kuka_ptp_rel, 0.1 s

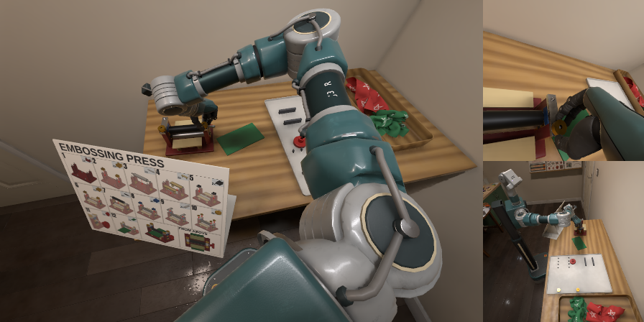R joints 98 41 -112 105 62 -96 129, 550 -203 918, 0 -1 -100, 45 -89 0, 18, tips 10 29 124, 24 64 126, 5 62 125, -10 43 56, -22 42 51. Torso joints 678. Base. Head -36 58. Camera 108 -45 1385, 43 -31 -85, -59 -80 0

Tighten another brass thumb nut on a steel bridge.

PTP_REL {A1 0.03, A2 0.05, A3 -0.02, A4 0.08, A5 0.00, A6 0.00, A7 0.03}
GRIP(21.4)
SET_index({index_x 0.0, index_y 2.2, index_z 0.1})
SET_middle({middle_x 0.0, middle_y 1.0, middle_z 0.2})
SET_base({forward 0.3, left 0.2, turn_left 0.06})
